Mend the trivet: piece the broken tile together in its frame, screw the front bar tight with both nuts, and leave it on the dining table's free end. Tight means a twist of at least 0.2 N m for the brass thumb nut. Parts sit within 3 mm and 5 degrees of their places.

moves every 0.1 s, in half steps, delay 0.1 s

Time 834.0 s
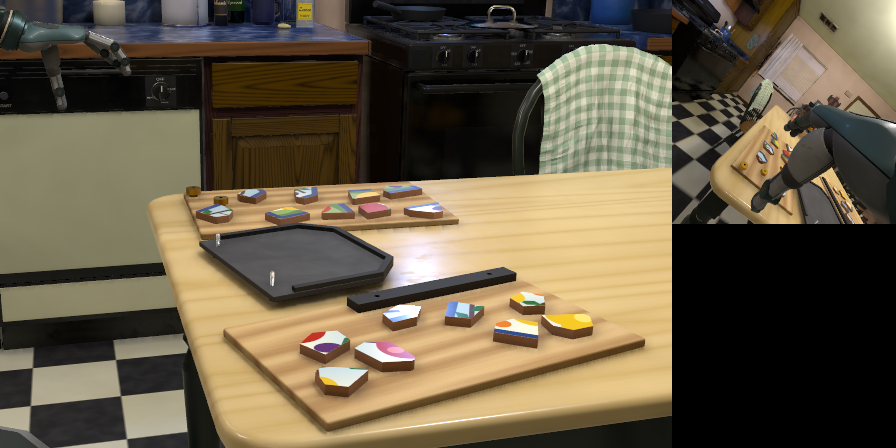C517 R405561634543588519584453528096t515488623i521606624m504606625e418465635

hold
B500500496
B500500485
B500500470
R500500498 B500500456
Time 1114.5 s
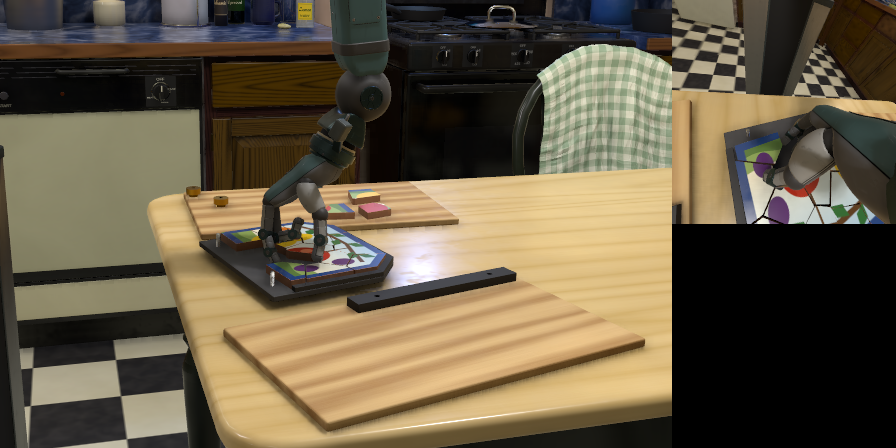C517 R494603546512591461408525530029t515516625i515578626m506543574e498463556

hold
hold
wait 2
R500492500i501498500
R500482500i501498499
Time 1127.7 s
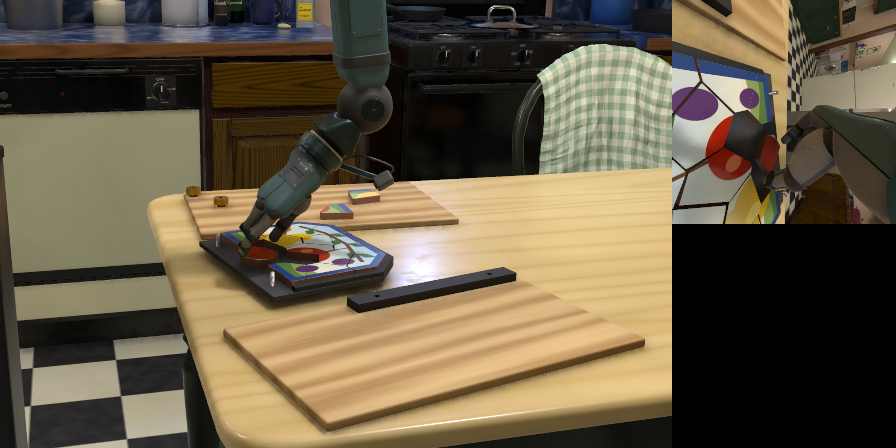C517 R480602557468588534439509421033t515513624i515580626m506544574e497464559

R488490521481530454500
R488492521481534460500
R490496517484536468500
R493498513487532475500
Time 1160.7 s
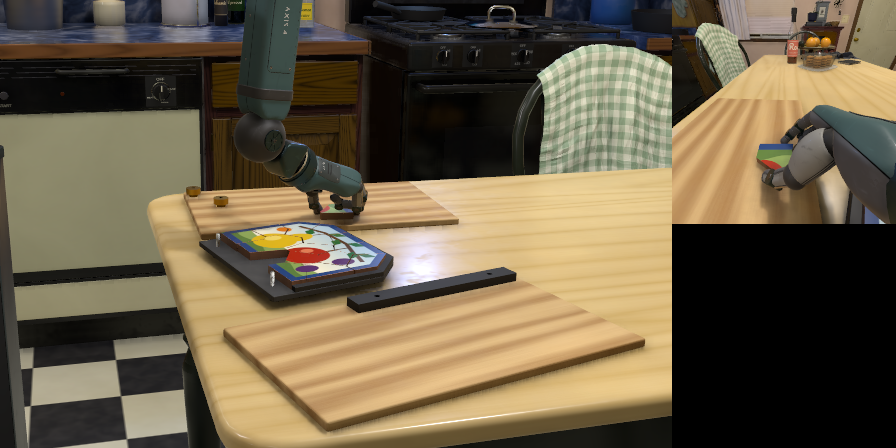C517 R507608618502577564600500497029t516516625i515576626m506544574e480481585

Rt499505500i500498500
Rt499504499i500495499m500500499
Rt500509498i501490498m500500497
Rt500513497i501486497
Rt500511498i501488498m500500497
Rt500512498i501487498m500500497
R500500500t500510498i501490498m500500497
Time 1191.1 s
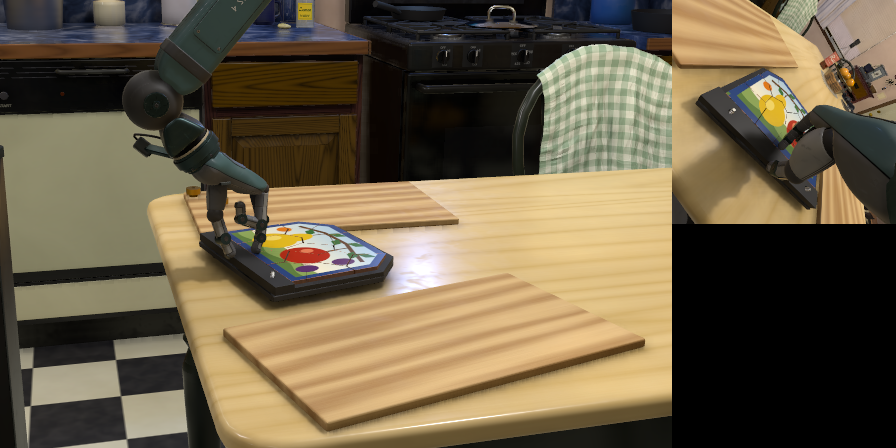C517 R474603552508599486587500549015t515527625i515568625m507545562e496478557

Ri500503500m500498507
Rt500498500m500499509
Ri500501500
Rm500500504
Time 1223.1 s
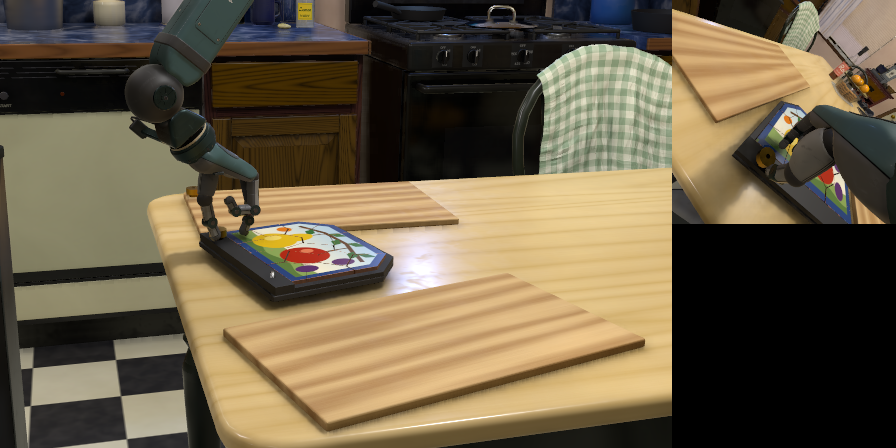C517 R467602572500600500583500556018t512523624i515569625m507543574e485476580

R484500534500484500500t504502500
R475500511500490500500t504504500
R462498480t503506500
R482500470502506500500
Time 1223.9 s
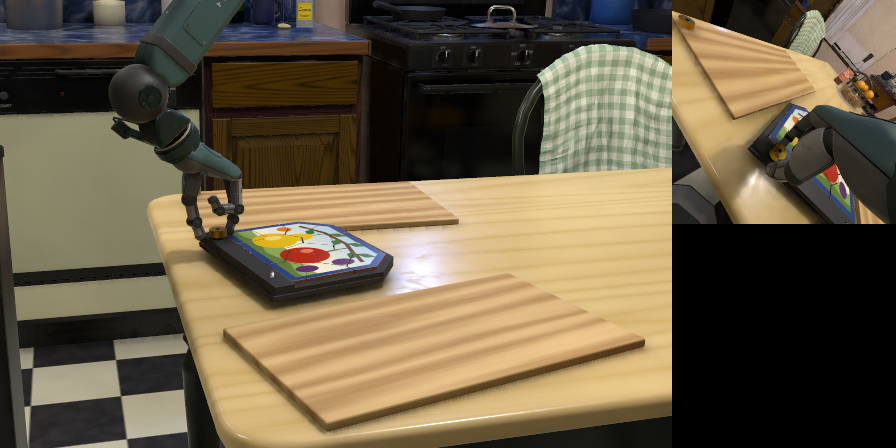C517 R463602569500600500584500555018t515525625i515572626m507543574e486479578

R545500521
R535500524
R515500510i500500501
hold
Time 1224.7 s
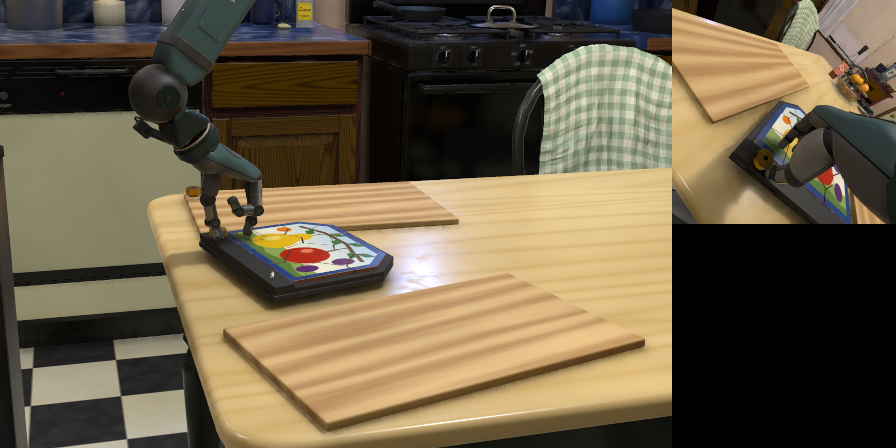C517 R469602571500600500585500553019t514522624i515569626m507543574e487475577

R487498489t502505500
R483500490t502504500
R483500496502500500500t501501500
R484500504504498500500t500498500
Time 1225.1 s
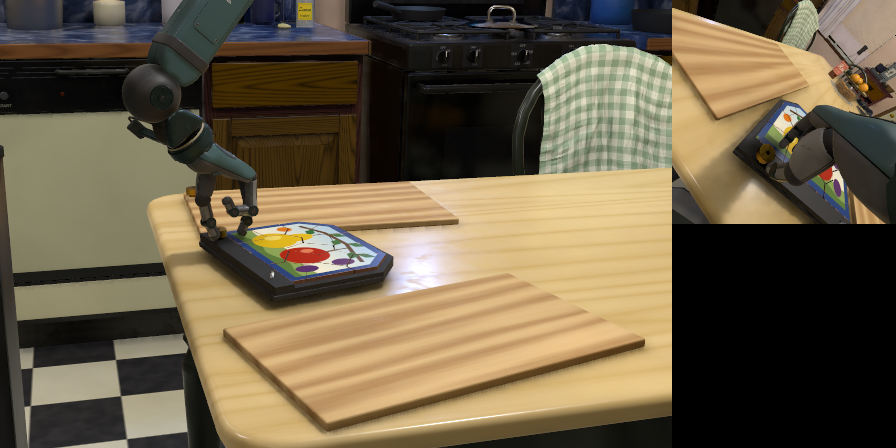C517 R467602569500600501585499553014t516527624i515569625m507543574e487477577

R485500510506498497500
R489500509506498497500t499498500
R493502507
R496502504504500500500
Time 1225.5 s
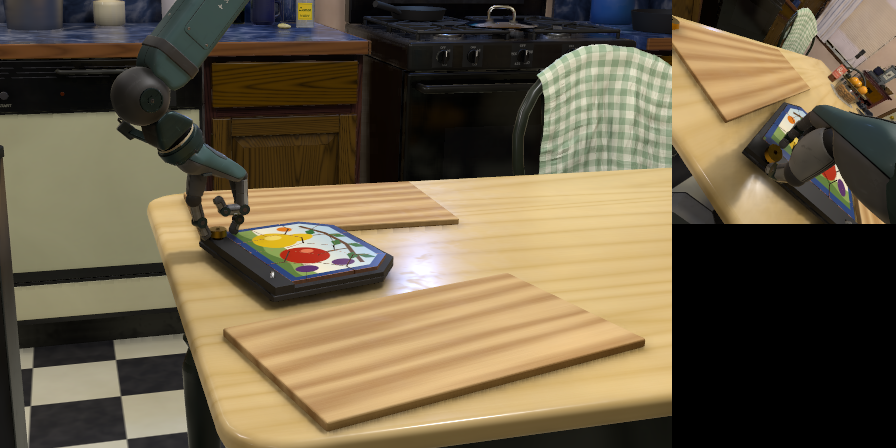C517 R464602571502600504584496554017t515525624i515569625m507543574e484479580

R498500502
hold
hold
R500500500
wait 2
R500500502t500502500i500499500
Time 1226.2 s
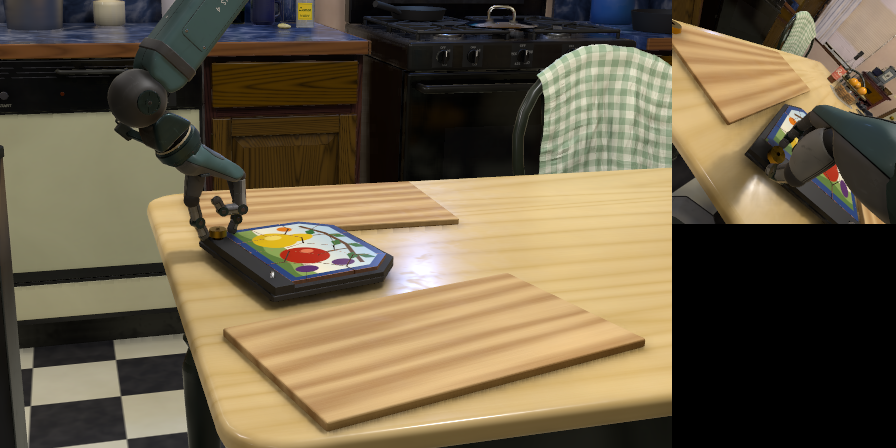C517 R464602571502600505584496553017t515524624i515569625m507543574e484480580

Rt501507499i501494499m500500498
Rt500502500i500498500m500500499
Rt500506499i500494499m500500498
R500500502t501510498i501491498m500500497
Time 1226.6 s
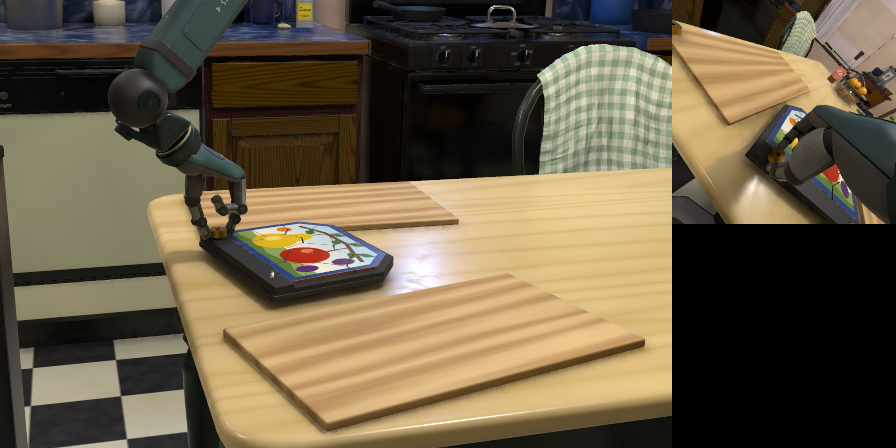C517 R464602572502600506584496554011t515528624i516565625m507543573e484480581

Rt501513496i502488496m500500497
Rm500500497
Rt501514496i501488497m500500497
Ri501489497m500500497
Rm500500497
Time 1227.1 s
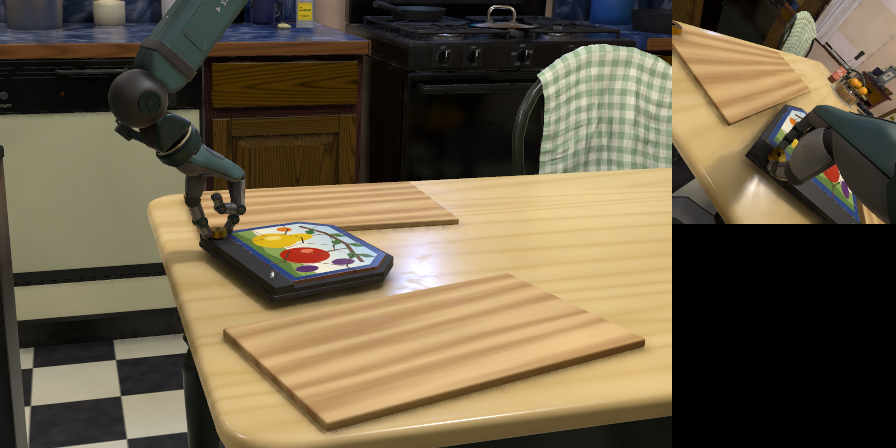C517 R464602572502600506584496554009t515529623i516563624m507543568e484480581

Rt501515496i502486496m500500501
Rt500501499i500499499m500500503
Rt500495500i500505500m500500504
Rt496496500i504504500m500500504
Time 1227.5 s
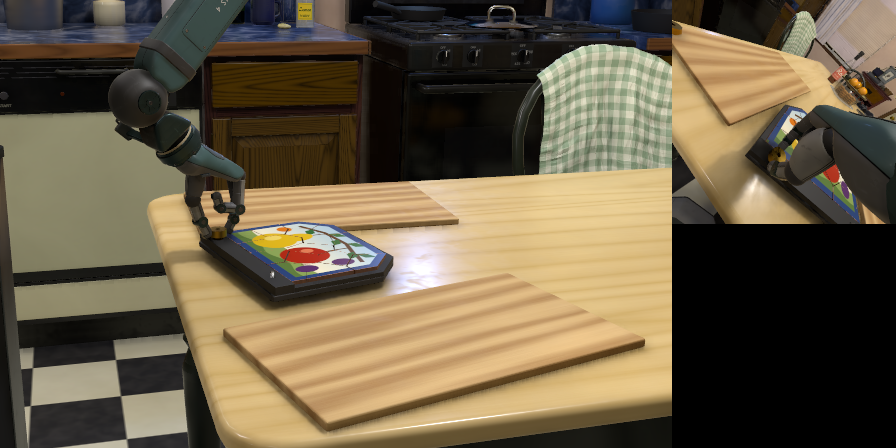C517 R464602572502600506584496554012t515527623i515565624m507543570e484480581

Rt491500500i510501500
Rt486505500i513496500m500501502
Rt488507500i512493500m500501502
Rt495508500i505492500
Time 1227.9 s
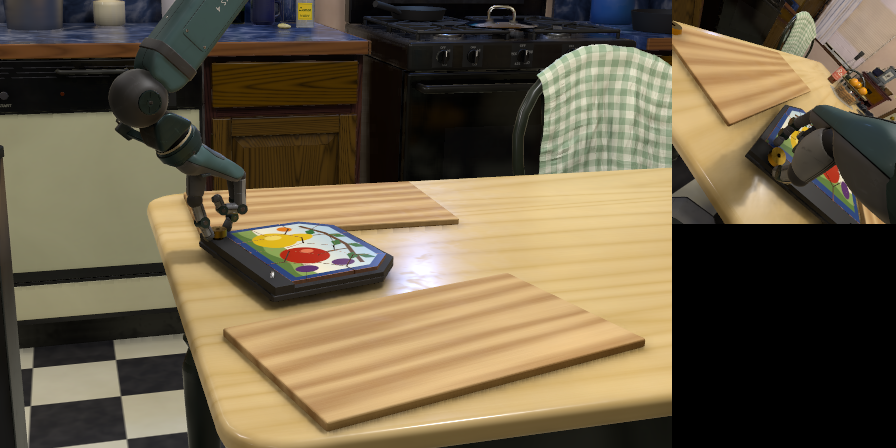C517 R464602572502600506584496554009t501529624i530563625m507544573e484480581

Rt505512499i497489498m500500502
Rt511515498i492485495
Rt514510499i493488496
hold
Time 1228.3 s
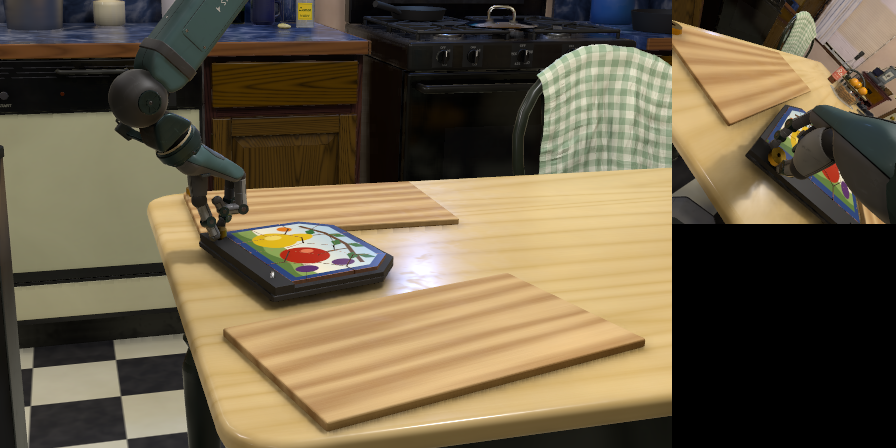C517 R464602572502600506584496554001t503535624i528557625m507544575e484480581

Rt513510498i493489495
Rt514511496i493489494
Rm500500501
R500500498500500500500t515513495i494488494
Rt516514495
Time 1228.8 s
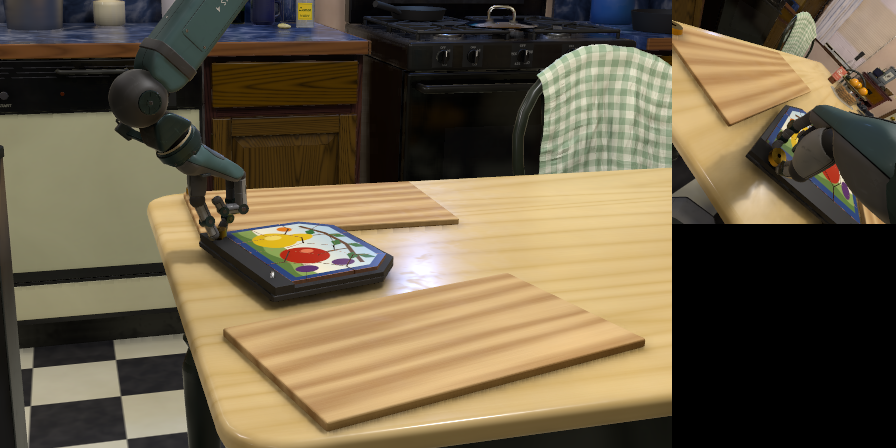C517 R464602572502600506584496554003t503533623i524559624m507544575e484480581

Rt517514495i495487494
hold
Rt510516495
Rt508510497i500491497
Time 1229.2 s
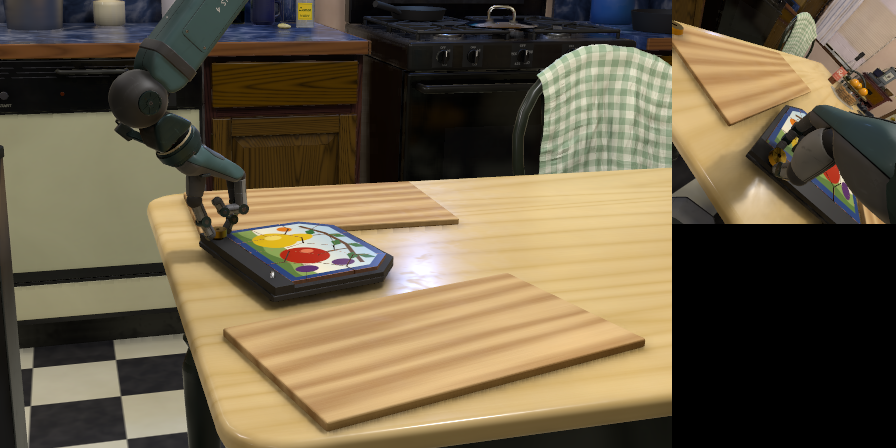C517 R464602572502600506584495554008t509530623i517562624m507544576e484480581

Rt508500500i499501500
Rt508495500i498506500
hold
hold
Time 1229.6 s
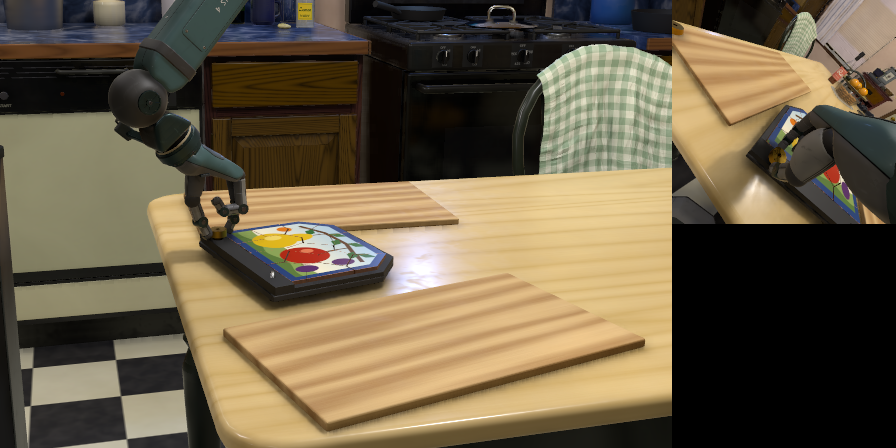C517 R464602572502600506584496554014t515526623i515566625m507544576e484480581

Rt500499500i501501500
hold
Ri499500500
Rt499500501i499500501m500500499
Ri500501501
Rt499499501m499500499
Rt500500501
hold
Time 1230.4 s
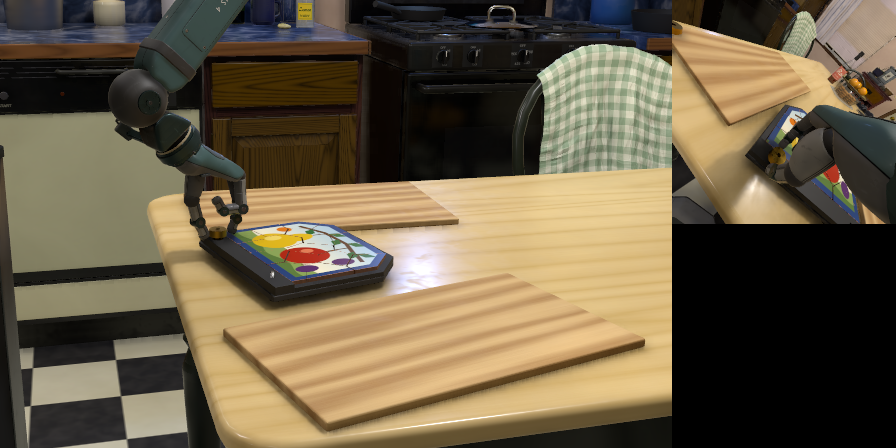C517 R464602572502600506584496554017t515524625i515569625m506544575e484480581

Rt500501500
R500500500500498500500t500502500i500499500
Rt500506500i500495500
hold
R500498500500500500500t500501500i500495500
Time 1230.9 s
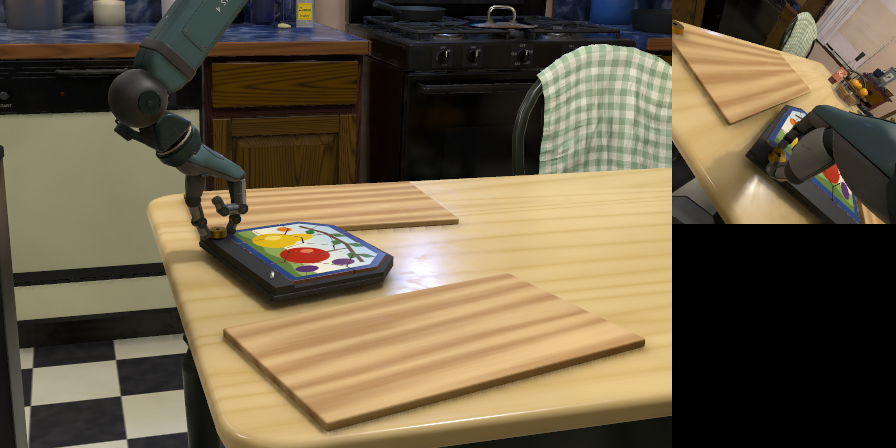C517 R464602572502600505584496554012t515527625i516566626m506544575e484480581

Rt500503499i500498499
R502500500t501509498i501493498m500500498
Rt501515496i501488496m500500497
Rt502518495i502485496m500500497
Rm500500497
Rm500500497
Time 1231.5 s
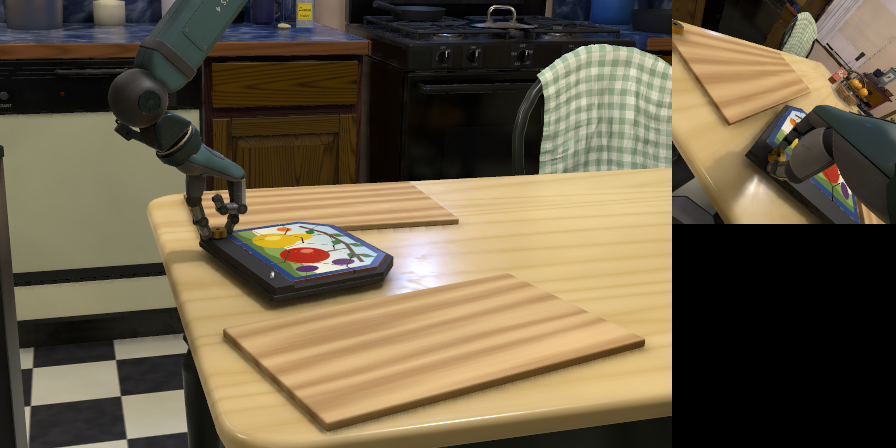C517 R464602572502600505584496554010t515529625i516563625m506544571e484480581

Rm500500497
Rm500500497
hold
Rt502518495i502484495
Rt501507498i501493498m500500502
Rt500496500i500505500m500500504
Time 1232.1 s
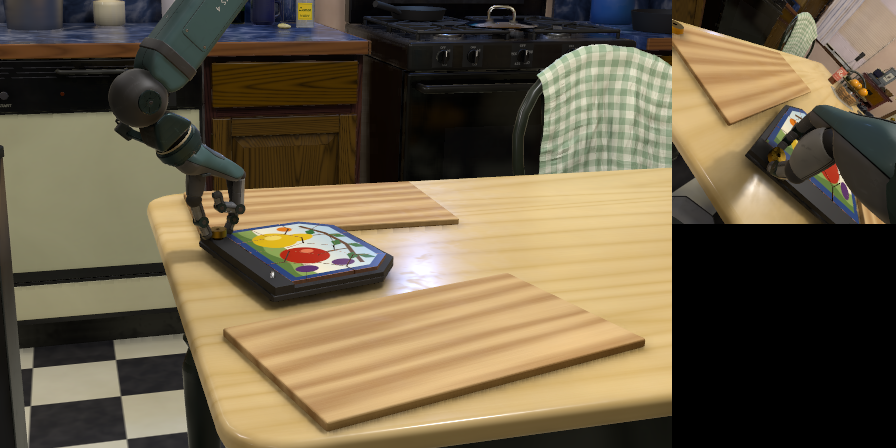C517 R464602572502600505584496554010t515528625i516563625m506544568e484480581

Rt498496500i502505500m500500504
Rt492498500i507502500m500500503
Rt487503500i512497500m500500502
Rt486507500i513493500m500501502
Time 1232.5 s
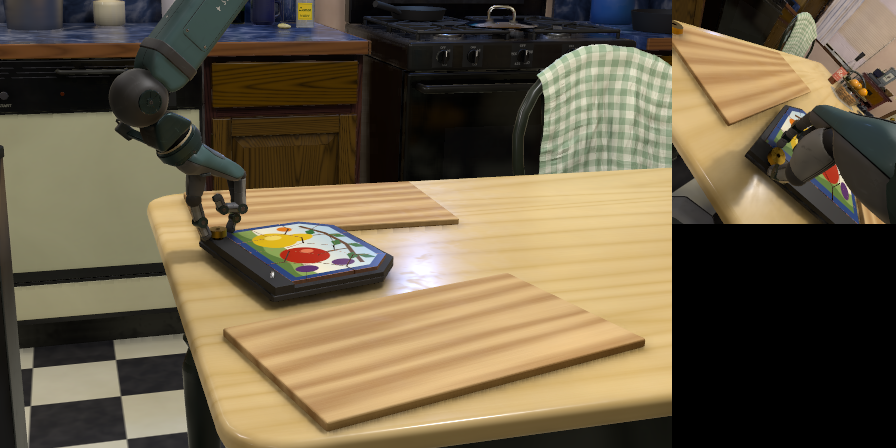C517 R464602572502600505584496554015t507525625i524566626m506544572e484480581

Rt492508500i508492500
Rt502511500i500490499m500500502
Rt510514499i493486496
Rt513515498i491485495m500500501
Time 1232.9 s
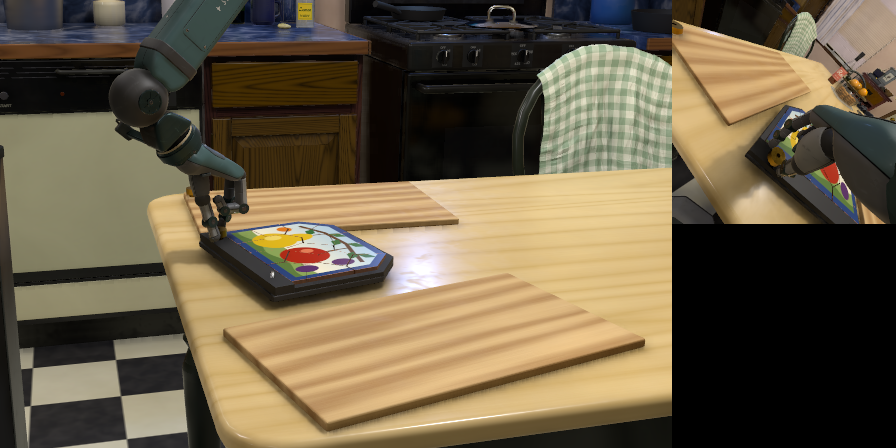C517 R464602572502600505584496554000t501535625i530556625m506544575e484480581

Rt514509499i493489496
hold
Rt515509498i494489495
Rt515510497i493489494m500500501
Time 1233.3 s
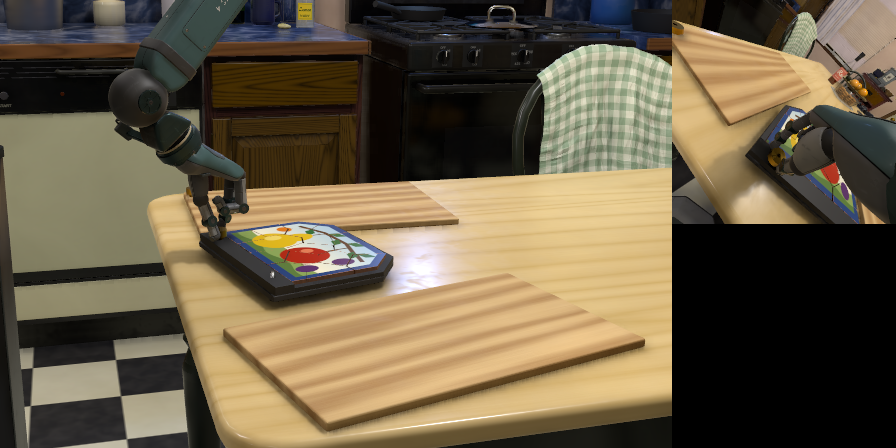C517 R464602572502600505584495554001t502535625i527557626m506544575e484480581

R500500498t516511497i493488494
Rt517512496i494488494
Rt517513496i495487494
Rt517514496
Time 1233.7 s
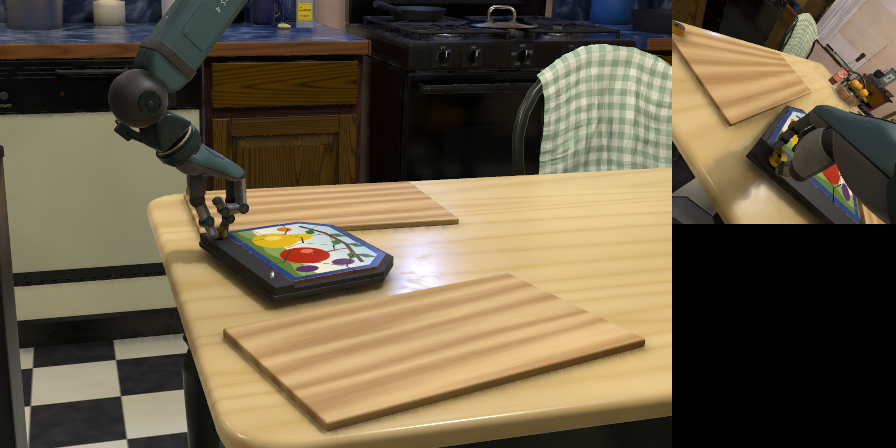C517 R464602572502600505584495555005t503532623i521560625m506544576e483480581

Ri497486495
Rt512496501i496503500
Rt511493501i497506500
Rt509493501i499506500
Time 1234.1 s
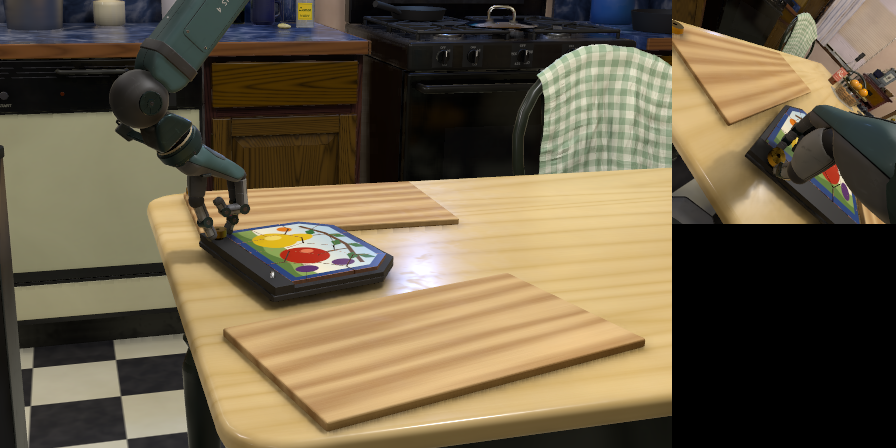C517 R464602572502600505584495555013t512527624i516565625m506544576e484480581

Rt498497500i504503500
Rt490502500i511499500
Rt486506500i514494500
Rt488508500i512492500
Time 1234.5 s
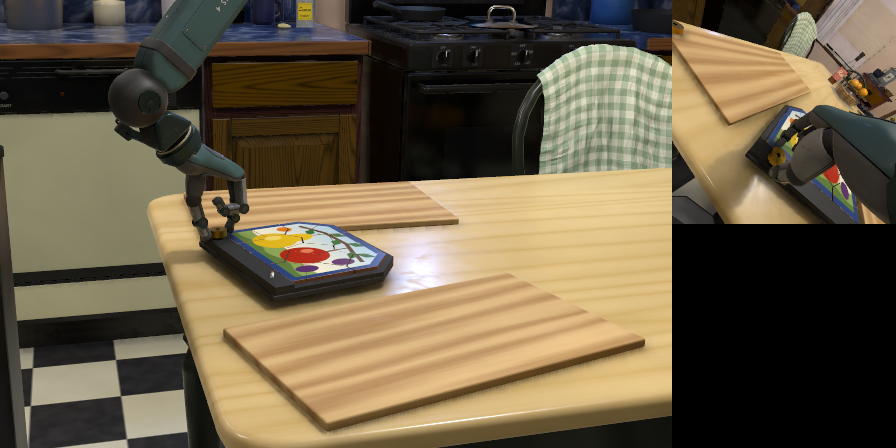C517 R464602572502600505584496554013t505527625i527565626m506544576e484480581

Rt496509500i503491499
Rt506513499i495488497
Rt513516498i491485495
Rt514509499i493488496
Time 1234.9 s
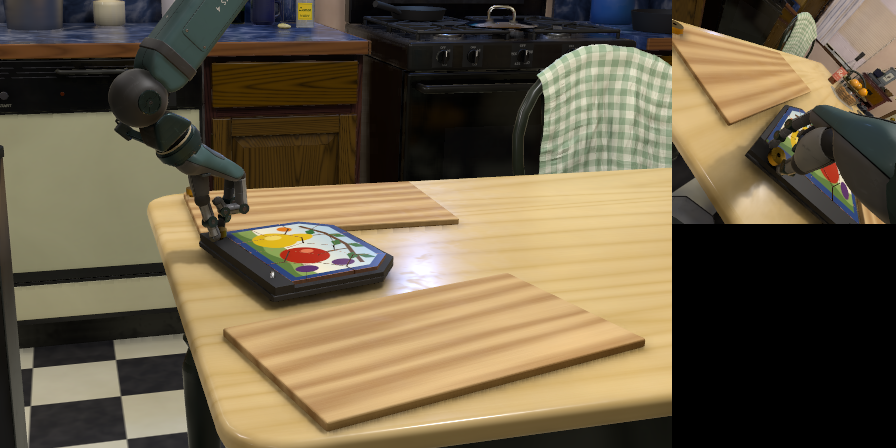C517 R464602572502600505584496554000t502536625i529557625m506544576e484480581

Ri494489496
Rt513509499i494489496
Rt513509498i494489495
Rt514510498i494488495
Rt514510497
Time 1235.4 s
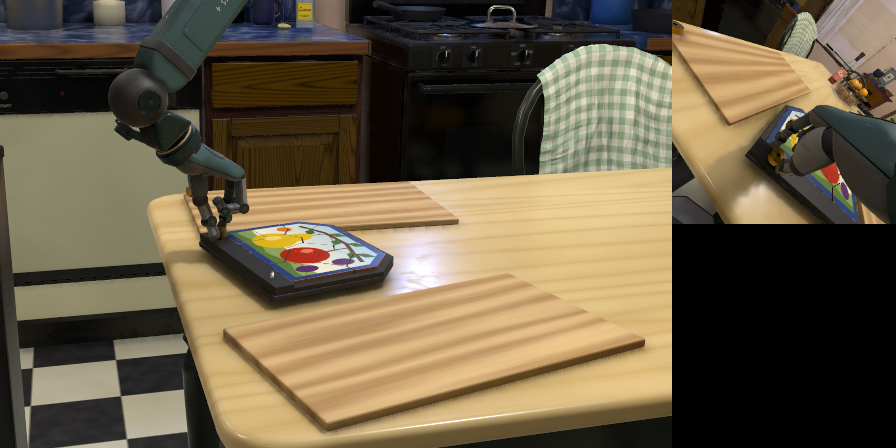C517 R464602572502600505584495554001t503535624i527557625m506544576e484480581

Rt515511497i494488495
hold
hold
Rt512513497i497487494
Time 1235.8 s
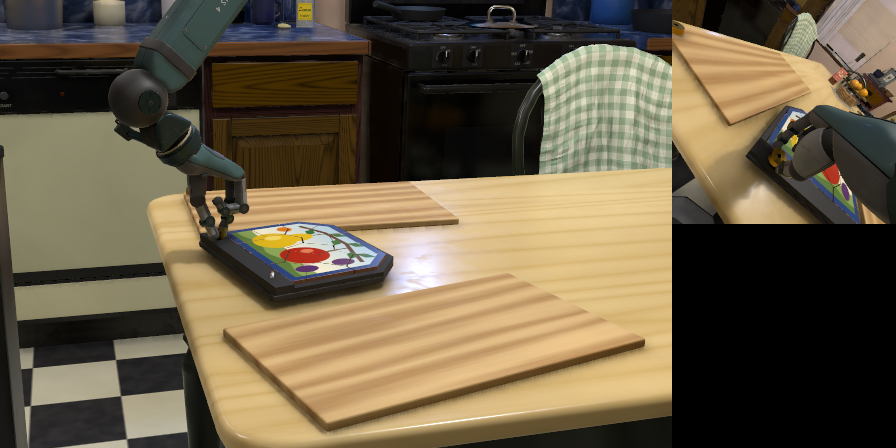C517 R464602572502600505584495555004t503533624i523559626m506544576e483480581

Rt509506499i498494497
Rt506496501i500504500
Rt505492501i501507500
Rt505493501i499506500
Rt505495501i496504500
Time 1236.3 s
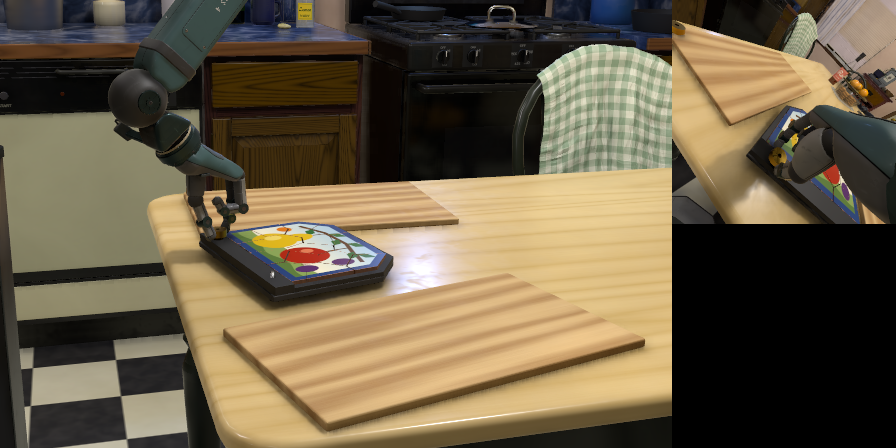C517 R464602572502600505584496555012t506528624i523565625m506544576e484480581

Rt506497500i494502500
Rt506498500i495501500
Rt499500500i501500500
Rt502501500i498501500m500499499
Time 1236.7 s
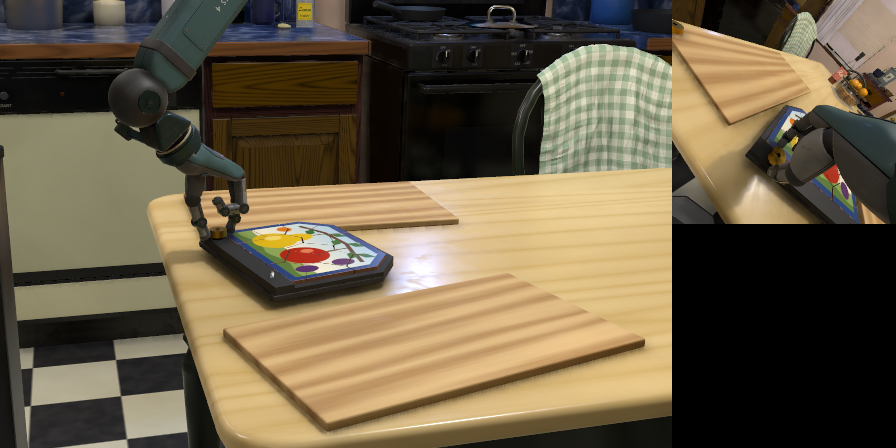C517 R464602572502600505584496554017t512524625i518568625m506544576e484480581

Rt503501500
Ri497501500m500499499
R500500500498496498500
R500500500496492496500
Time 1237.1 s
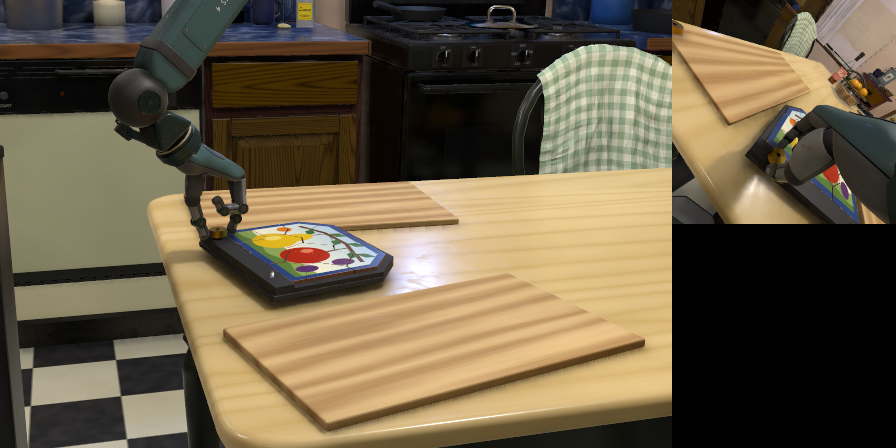C517 R464602572502600505583496555016t515525625i516568625m506543575e484480581

R498500502489482493500
R498498502485472488500
R498498502487476489500
R498500500491484493500t500504500i500497500
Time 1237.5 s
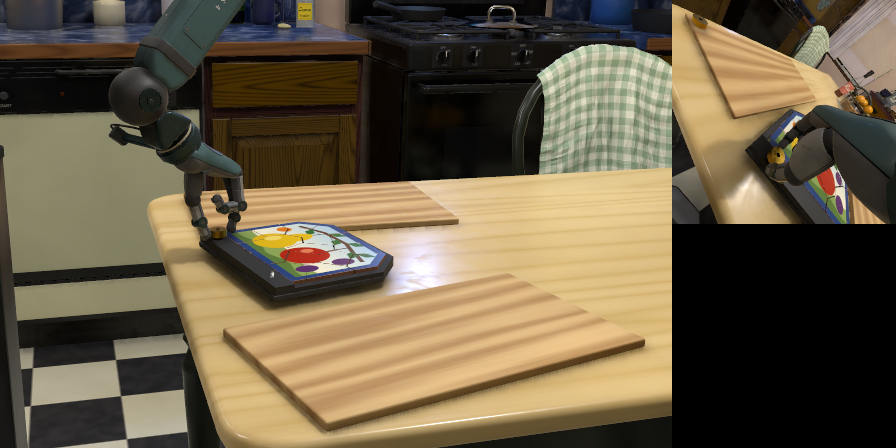C517 R464602572509600497573496568016t515525625i515568625m506543575e483479583

R498500500496492496500t500506500i500495500
hold
Rt500500499i500495500
Rt500505499i500496499m500500499
Rt501511497i501491497m500500497
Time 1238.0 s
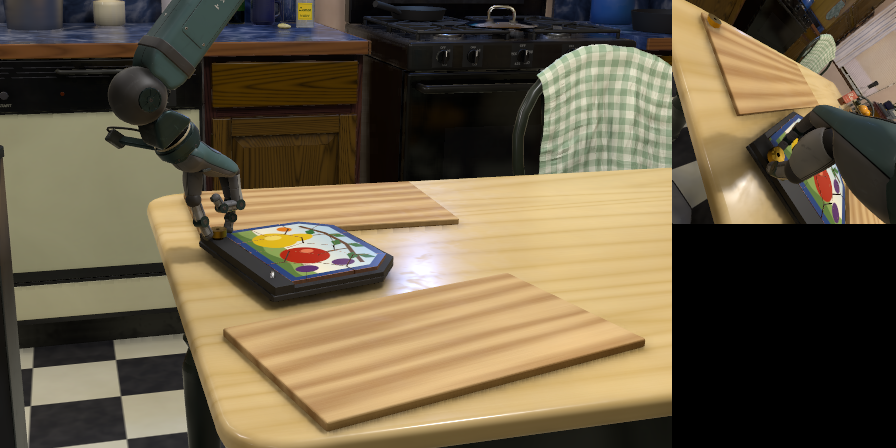C517 R464602572511599495571496571010t515528624i515564625m506543573e482479583

Rt501517495i502486495
Rt501517495m500500497
Ri502486495m500500497
Rm500500497
Rm500500497
Ri502484495m500500501
Rt501504499i501496499m500500503
Rt500495500i500505500m500500504
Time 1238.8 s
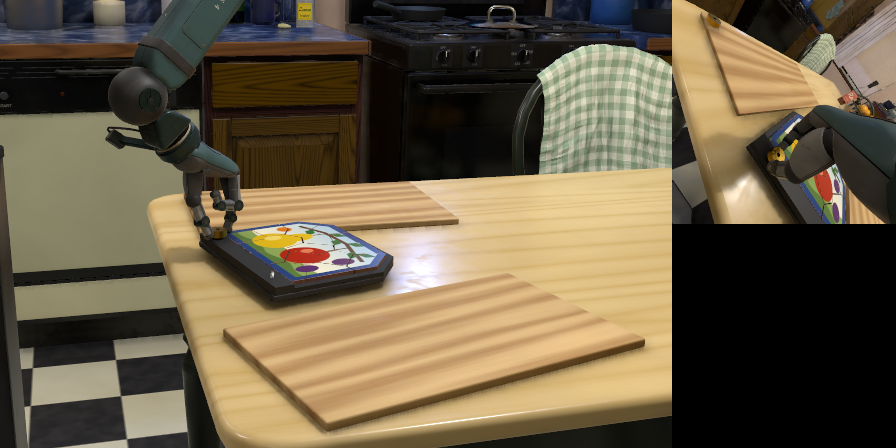C517 R464602572511599495571496570010t515529624i515564625m506543570e482479583

Rt497496500i503504500m500501503
Rt491499500i508502500m500501503
Rt486503500i512497500
Rt487507500i513494500m500500502
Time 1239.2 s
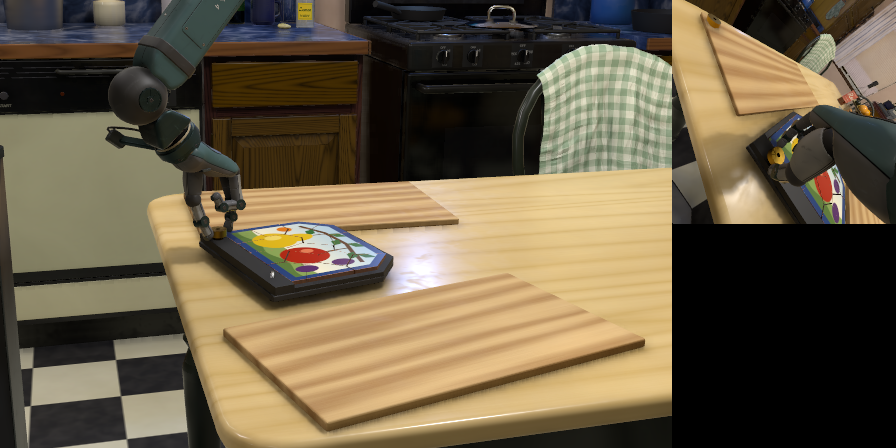C517 R464602572511599495571496571014t507526624i524566625m506544574e482479583

Rt494508500i507492500m500500502
Rt503511499i499489498
Rt510515498i492485495
Rt512515497i492485494m500500501
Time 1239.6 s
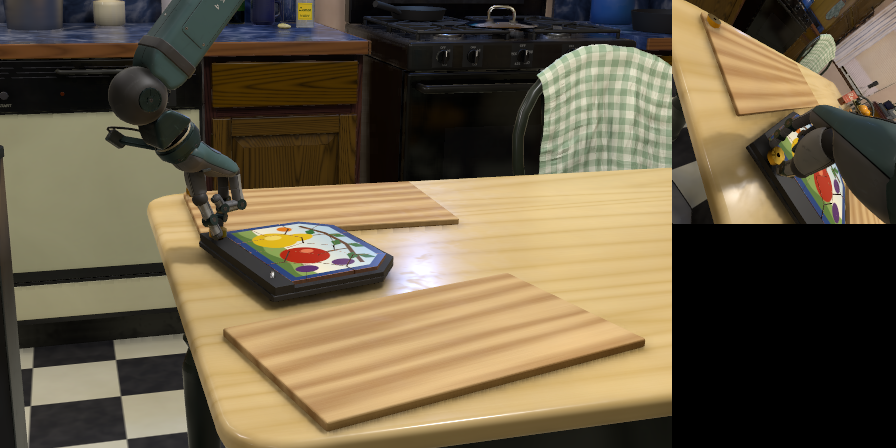C517 R464602572511599495571496571001t502535624i529558625m506544576e482479583

Rt513510499i493488496
Rt513510498i494488495
Rt513511497
Rt514511496i494487494
Rt514512496i493487494
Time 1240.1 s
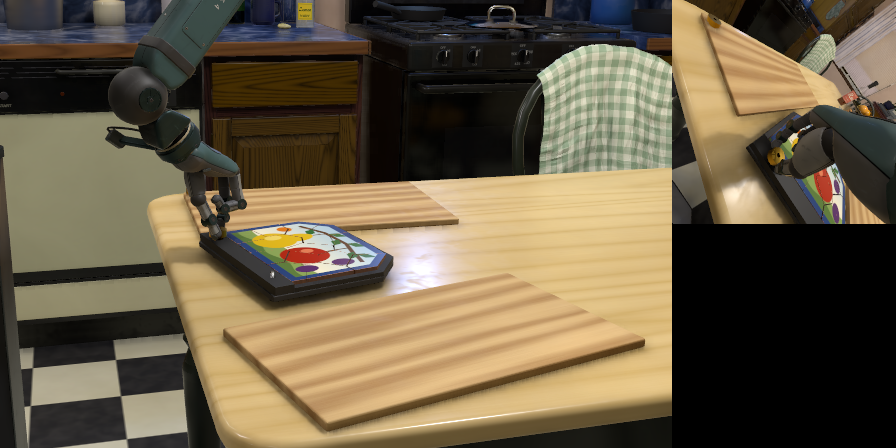C517 R464602572511599495571496571003t504534624i526559625m506544576e482479583

Rt515513495m500500501
Rt515515495i495486494
hold
hold
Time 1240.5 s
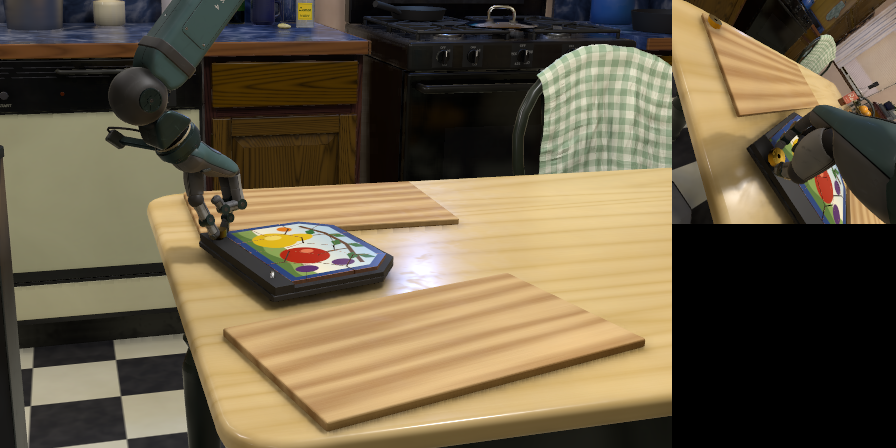C517 R464602572511599496570496571007t505531623i518562625m506544577e482479584

Rt510496501i497503500
Rt510493501i499506500
Rt507494501i501506500
R500500500t498498500i506502500
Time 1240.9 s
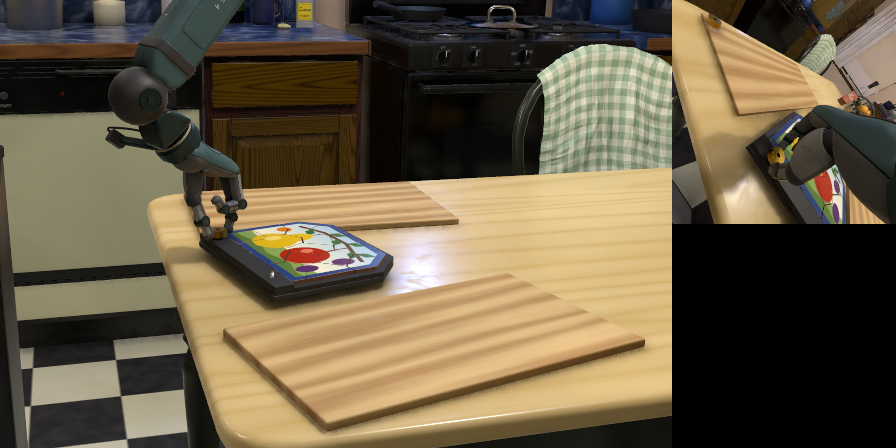C517 R463602572511599495571496571015t514525624i516567625m506544577e482479583

R502500500500500500500t489503500i511498500
Rt486506500i513494500
R500500500t490508500i509493500
Rt499510500i502491499
